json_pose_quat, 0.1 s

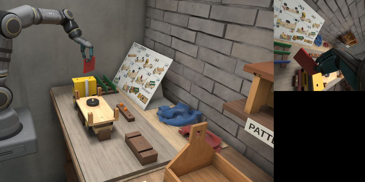R 457 152 247, -4 -2 -100, 70 -72 -1, 1, tips 13 32 105, 20 47 106, 5 46 106. Camera 147 -914 576, 45 79 -41, 88 -47 6
{"arm": {"position": [0.457, 0.152, 0.247], "rotation": [0.003, 0.927, 0.376, -0.021], "gripper": 0.001, "thumb": [0.013, 0.032, 0.105], "index": [0.020, 0.047, 0.106], "middle": [0.005, 0.046, 0.106]}}

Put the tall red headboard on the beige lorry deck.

{"arm": {"position": [0.440, 0.109, 0.260], "rotation": [0.003, 0.964, 0.264, -0.032], "gripper": 0.000, "thumb": [0.014, 0.044, 0.101], "index": [0.019, 0.041, 0.104], "middle": [0.005, 0.040, 0.103]}}
